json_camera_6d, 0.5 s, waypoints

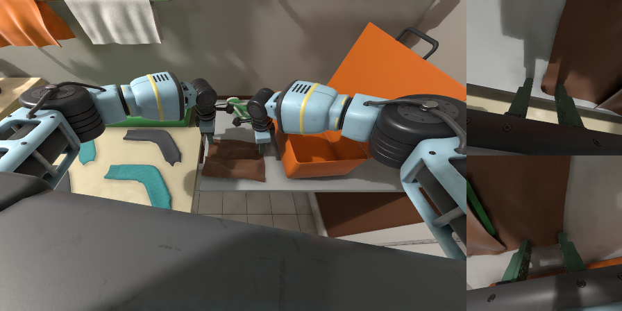R 112 -37 627, 13 54 83, -2 -84 55, 41. L -92 -76 653, 0 54 84, 1 84 -54, 34. Base. Head 9 57. Camera 1307, 0 -54 -84
{"right": {"position": [0.112, -0.037, 0.627], "rotation": [-0.991, 0.092, 0.101, -0.022, -0.838, 0.545], "gripper": 0.041}, "left": {"position": [-0.092, -0.076, 0.653], "rotation": [1.000, -0.010, 0.002, 0.010, 0.839, -0.543], "gripper": 0.034}, "base": [0.000, 0.000, 0.000], "head": [0.162, 0.999]}

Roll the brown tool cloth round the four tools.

{"right": {"position": [0.112, -0.035, 0.630], "rotation": [-0.991, 0.092, 0.100, -0.022, -0.838, 0.545], "gripper": 0.041}, "left": {"position": [-0.092, -0.074, 0.656], "rotation": [1.000, -0.010, 0.002, 0.010, 0.840, -0.543], "gripper": 0.034}, "base": [0.000, 0.000, 0.000], "head": [0.161, 0.999]}
